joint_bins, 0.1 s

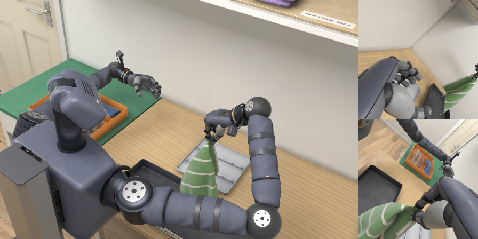R joints 106 71 -76 106 137 -84 -46, 405 -240 342, 3 14 -99, -2 99 14, 0, tips 15 39 125, 16 53 126, 6 45 62, -10 43 56, -22 42 51. L joints 57 39 -40 64 138 -81 8, 572 167 250, -59 -80 -9, -80 60 0, 52, tips 15 -13 125, 21 -80 125, 4 -81 125, -13 -81 122, -28 -83 109. Torso joints 620. Camera -444 -703 1183, 64 45 -62, 60 -80 5

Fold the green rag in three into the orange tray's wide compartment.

130 121 130 125 129 128 135 0 128 128 128 128 128 128 128 128 128 128 128 128 128 128 128 128 128 128 128 128 128 128 140 128 128 128 128 128 128 128 128 128 128 128 128 128 128 128 128
